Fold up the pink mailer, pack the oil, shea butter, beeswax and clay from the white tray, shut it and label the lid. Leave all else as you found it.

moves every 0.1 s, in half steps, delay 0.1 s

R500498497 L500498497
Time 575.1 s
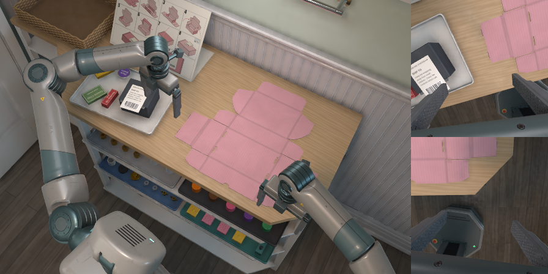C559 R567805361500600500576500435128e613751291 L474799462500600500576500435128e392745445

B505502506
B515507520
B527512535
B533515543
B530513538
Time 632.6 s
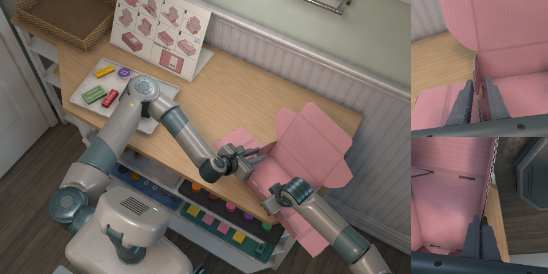C559 R565835385485595528420505440002e626779299 L564831432568553551560500420024e460776456

hold
L500500500500500500497
L500500500
L500500500500500500497
hold
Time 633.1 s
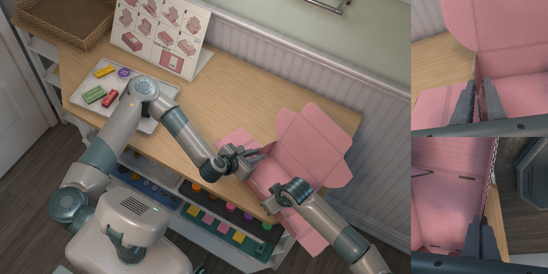C559 R565835385485595528420505440002e626779299 L564831432568553551560500420015e460776456

L500500500500500500497
hold
L500500500500500500497
hold
L498500499500500500497
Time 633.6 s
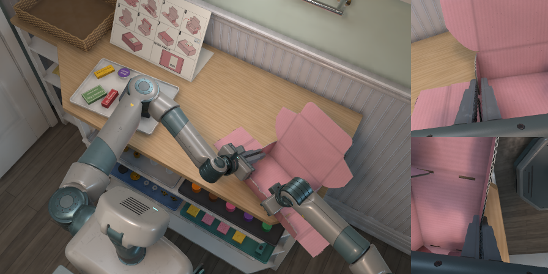C559 R565835385484595528420505440002e626779299 L564831432568553551560500420009e460776456

hold
L498500499500500500497
hold
L496506499493500510500
L491514496479500527507
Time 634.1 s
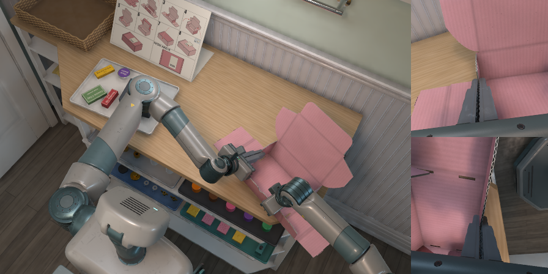C559 R565835386484595528420505440002e626779299 L564831432568553551560500420002e460776456

L486522492470500540500
L482530487464500545500
L484532489473500532500
L484536489483500520500
L487534491
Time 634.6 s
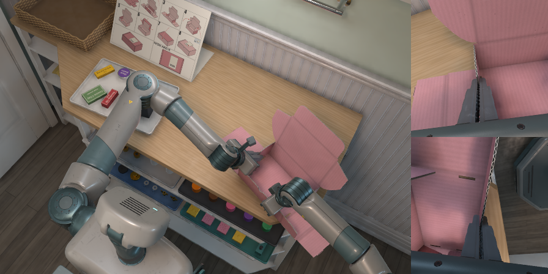C559 R565835386484595528420504440002e626779299 L562835430553575540560500420003e461769455

L489528492
hold
hold
hold
L493522495
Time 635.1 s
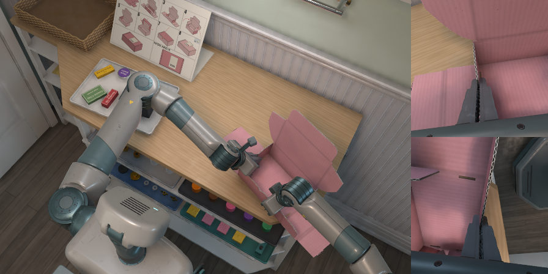C559 R565835386484595528420504440002e626779299 L561837429552576539560500420003e461770455

L492528494
L492530494
hold
hold
hold
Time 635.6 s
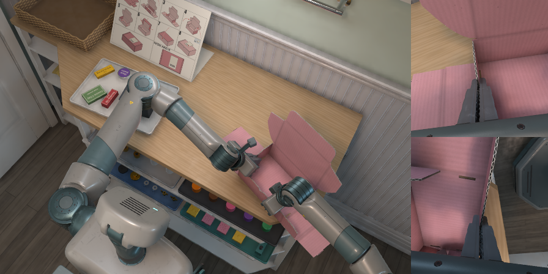C559 R565835386483595528420504440003e626779299 L561838429552576539560500420003e461771455

L492524497
L492526497
hold
hold
hold
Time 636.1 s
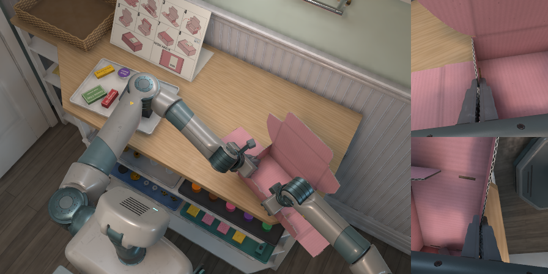C559 R565835386484595528420504440003e626779299 L560840429552576539560500420003e461772455

R501510498498500499515 L497520498500500500490
R501496498
R500468500
R497430500
R497414498e498456506
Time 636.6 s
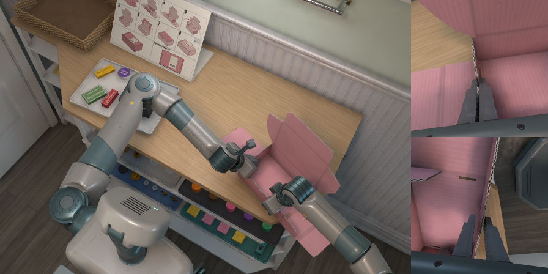C559 R565831385484595527420504440018e625777299 L560840429552576539560500420002e461772455

R499414492503496500493e500456490
R515434461516480501500e503490419
R531456427533462506494e498540342
R545476400543448505500
R552484390547444506495e460548260 Le502514501
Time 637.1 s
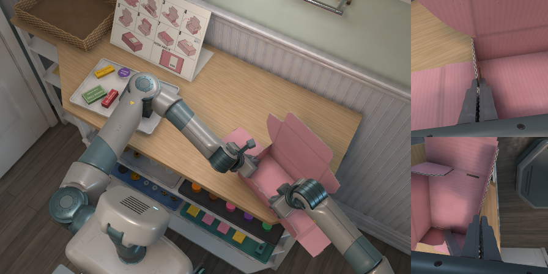C559 R569818376477590537431512428003e625777279 L560840429552576539560500420002e461772455

R544494394547446503500e440518268
R533506404545452502500
R524518410545456502500
R514530417543460501500
R507540420544464499500
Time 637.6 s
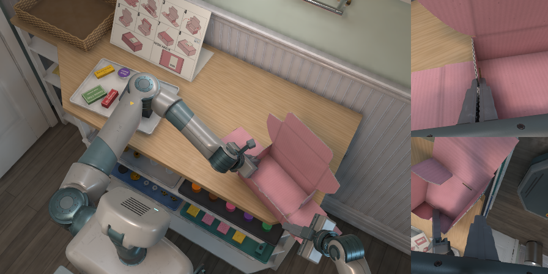C559 R576820355459574553459537417000e610776235 L560840429552576539560500420002e461772455

R500550427543468498500e423470393
R485566463536476498500e461492448
R467580509524484497500e504516508
R483572549
R516552565
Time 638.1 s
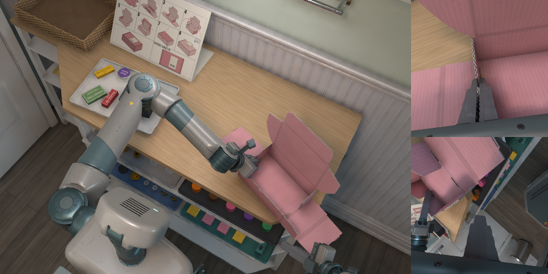C559 R573834350450561561472556422000e603775226 L560840429552576539560500420002e461772455

R554524567
R571510562
R569504565
R558500574
R535498586501500498500
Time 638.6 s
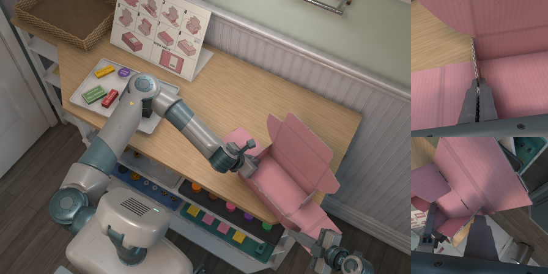C559 R586837364449561561473556422000e612781240 L560840429552576539560500420002e461772455

R514496592501498498500e541528587
R483498588501494498500e538524592
R456498581501490498500e534522592
R429500560500486500500e527518577
R415500541500486500500
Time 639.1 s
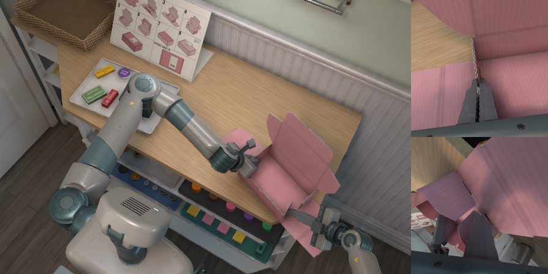C559 R582837381446561558478556420000e620786258 L560840429551576539560500420002e461772455

R429500521
R457498509
hold
R498498499
R539492483501502498500
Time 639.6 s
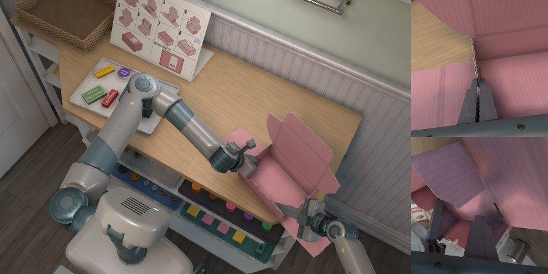C559 R574837384444561556481556420000e621787262 L560840429551576539560500420002e461772455

R590482462502506497500
R622476429507504490500
R629476399509496484500
R623484383510488478500
R621496379512484476500
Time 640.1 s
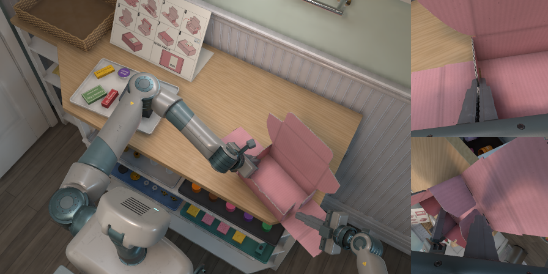C559 R595834369449563559486561422000e616782246 L560840429551576539560500420002e461772455

R622510380512486476500
R624526384510488475500
R603558408508492479500
R570590439506494485500
R514600498
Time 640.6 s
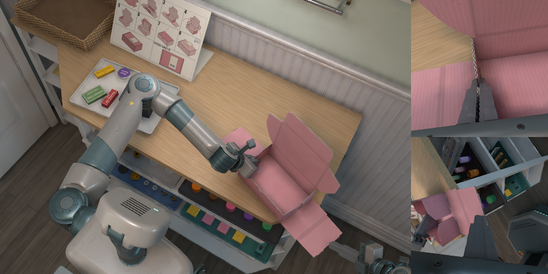C559 R618841348454565560502568427000e610778235 L560840429551576539560500420002e461772455

R467588550
R451556563
R464526545
R486508517
hold
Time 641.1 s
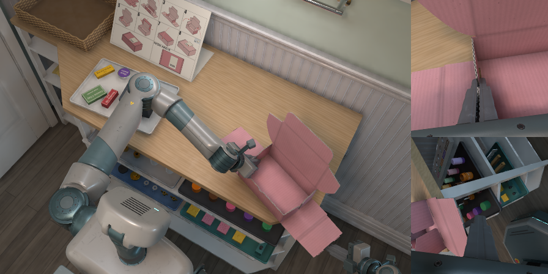C559 R613853356454566560503568427000e613782241 L560840429551576539560500420002e461772455

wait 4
R499500502
hold
hold
hold
R499462502499496492500
R498424503496490485500
